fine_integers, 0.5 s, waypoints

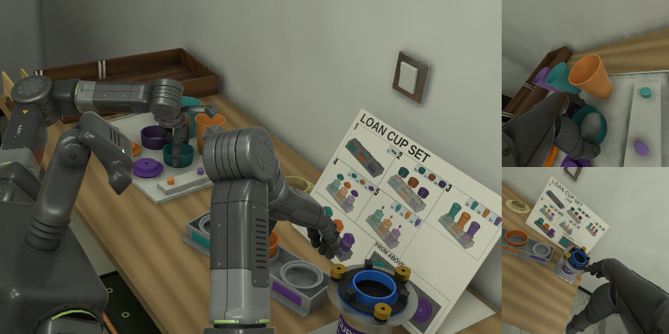R 395 -311 1123, 0 0 -100, 100 0 0, 96, tips 15 -12 123, 21 106 124, 4 106 125, -13 107 122, -28 104 102. L 563 403 872, 0 0 -100, -58 -82 0, 70, tips 15 -5 125, 23 -89 125, 6 -90 125, -10 -40 64, -21 -39 57. Base. Camera -106 -975 1759, 46 72 -51, 86 -50 8
39536,-31145,112307,-22199,-22200,16,9600,1493,-1202,12307,2112,10563,12425,394,10631,12533,-1255,10666,12163,-2816,10434,10224,56261,40347,87164,29898,-9532,-57,6977,1495,-481,12477,2346,-8932,12538,598,-8984,12511,-993,-4042,6364,-2088,-3915,5748,0,0,0

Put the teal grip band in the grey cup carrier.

39513,-31160,112314,-22190,-22190,3,9600,1492,-1200,12307,2112,10562,12425,393,10631,12533,-1256,10666,12164,-2816,10434,10224,53745,37963,90411,29705,-10181,-70,5477,1605,-1884,12472,2348,-8084,12543,599,-8341,12485,-983,-4031,5888,-2065,-3935,5336,-8,9,1
